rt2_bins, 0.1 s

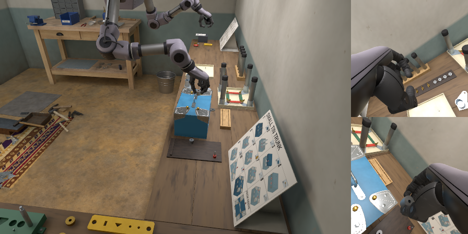R 459 -441 1092, 0 0 -100, 93 38 0, 16, tips 15 31 124, 22 61 125, 5 62 126, -12 43 55, -28 40 51. L 461 359 1203, 5 0 -100, -100 -8 -5, 7, tips 15 -31 108, 22 -62 109, 5 -43 74, -11 -40 66, -27 -38 59. Base. Camera 493 -1489 1623, -12 83 -55, 99 14 0

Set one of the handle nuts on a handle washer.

0 126 138 117 128 128 143 251 128 128 128 128 128 128 128 128 128 128 128 128 128 128 128 128 128 128 128 128 128 235 128 128 128 128 128 128 128 128 128 128 128 128 128 128 128 128 128 128
